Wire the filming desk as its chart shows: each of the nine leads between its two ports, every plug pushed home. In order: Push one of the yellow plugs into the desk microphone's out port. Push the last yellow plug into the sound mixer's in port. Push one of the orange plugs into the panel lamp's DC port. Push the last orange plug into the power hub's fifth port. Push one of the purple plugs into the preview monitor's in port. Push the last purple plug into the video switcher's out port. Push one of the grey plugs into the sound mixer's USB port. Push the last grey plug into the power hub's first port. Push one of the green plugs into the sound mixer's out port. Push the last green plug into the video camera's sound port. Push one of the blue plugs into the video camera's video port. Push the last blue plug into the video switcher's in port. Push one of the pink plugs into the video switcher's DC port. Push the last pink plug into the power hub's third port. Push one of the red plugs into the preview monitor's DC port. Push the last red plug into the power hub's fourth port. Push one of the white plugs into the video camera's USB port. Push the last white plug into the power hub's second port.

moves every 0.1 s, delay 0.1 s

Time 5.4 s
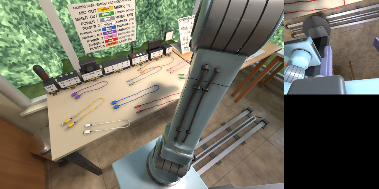C550 R560590377500600500587500550072e533516303 E471550

hold
E510499
E535498
E567497
E591496
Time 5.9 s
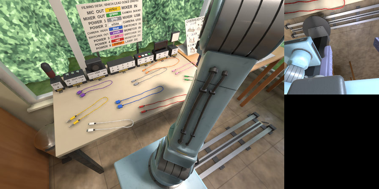C550 R571590371500600500591500542072e538516300 E475550

E596495
E579496
E549498
hold
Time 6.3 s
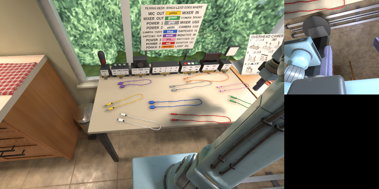C549 R618590334500600500600500506072e561517280 E497549

hold
hold
hold
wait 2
R494505503500495500495
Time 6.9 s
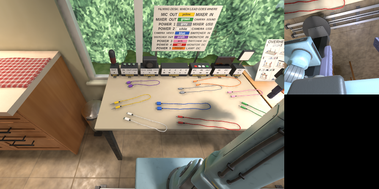C549 R623590328500600500600500501072e563517277 E500549

R487511507501489500485
R478519512502482500500
R470526516502475501484
R464531519502470501500
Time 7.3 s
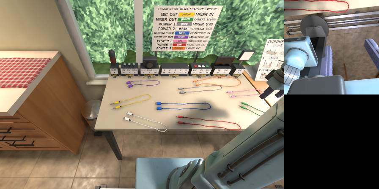C549 R618595331500600502599500517057e562517277 E500549

R461534521503467501482
R460535521503466502500
R459535522503466502488
R460535522503467502500
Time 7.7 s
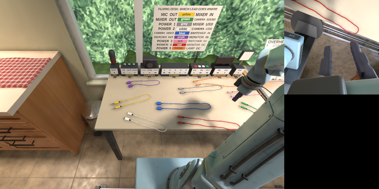C549 R601610340496600504579501562033e562517280 E500549

R460535521502466503497
R460535521502466503500
R458535522502466503500
R459535521501466503500
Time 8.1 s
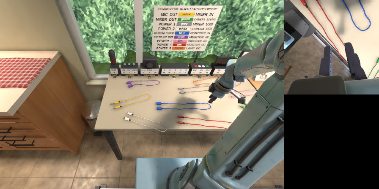C549 R583625349490599504537500593023e566520290 E500549

R460535522500466503500
R460536522500466504500
R461534521500469503500
R465530518500477502500
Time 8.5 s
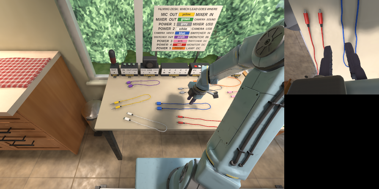C549 R564641359485599497486501599023e571528307 E500549

R469526516500486502500
R478519511500494501500
R486512508
R493505504
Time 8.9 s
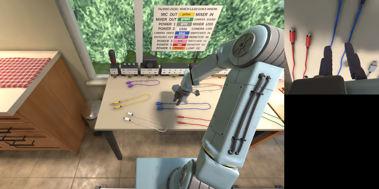C549 R552652365483598493462501593023e570537321 E500549

hold
hold
hold
hold
B500505500
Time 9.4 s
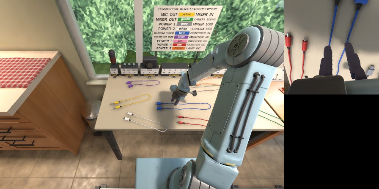C549 R549654366484598493462500593023e569538322 E500549

B500514500
B500525500
B500535500
B500544500
